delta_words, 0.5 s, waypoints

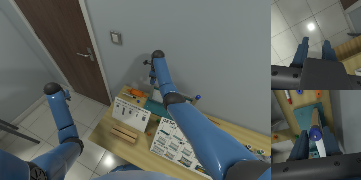R 136 644 597, 0 100 0, 48 0 87, 33. L -489 678 448, -24 92 30, 88 7 47, 32. Base. Head 0 52. Camera 918, 0 78 62, 100 0 0

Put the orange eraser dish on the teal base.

R left 1 up 40 ccw 1 L right 16 near 13 tipnear 2 cw 8 B500500500 E500500
